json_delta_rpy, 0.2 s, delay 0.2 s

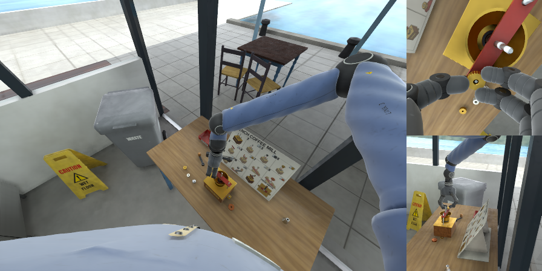R 522 76 173, -1 2 -100, -100 3 1, 11, tips 0 -18 158, 15 18 162, -15 12 159. Camera 131 20 952, 61 18 -77, 29 -96 0

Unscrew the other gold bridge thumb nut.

{"arm": {"position": {"x": 0.0, "y": 0.3, "z": 0.0}, "rotation": {"roll": 0.1, "pitch": 0.1, "yaw": -0.2}, "grip": 0.00}}
